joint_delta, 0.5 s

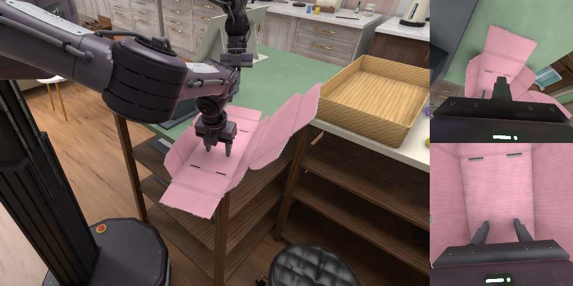R joints 72 18 -103 82 -53 -14 85, 474 21 17, 11 24 -97, 91 -42 0, 55. L joints 85 48 -103 75 -61 22 19, 551 241 115, -1 -41 -91, 98 -18 7, 0. Torso joints 851. Base. Camera 417 -625 544, 6 79 -61, 100 -6 1

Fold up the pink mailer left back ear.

R495496496491506500496500 L488233363119596680399501 T499 B500500500
